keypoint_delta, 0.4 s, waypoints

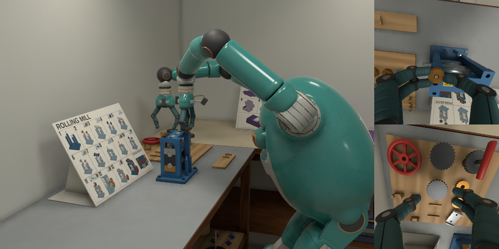R -101 452 2016, 1 100 0, 99 -1 -15, 62, tips 0 -40 145, 12 39 146, -12 39 146. L -5 397 1685, 0 100 0, -28 0 -96, 18, tips 0 19 129, 12 -18 130, -12 -16 129. Base. Camera 1369, 0 22 98, 100 1 0

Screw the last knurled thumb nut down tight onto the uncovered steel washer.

R500500500496500501505500500t500501500i500500500m500500500 L502501501488500527512500469t500491496i500507497m500505498 B500500500
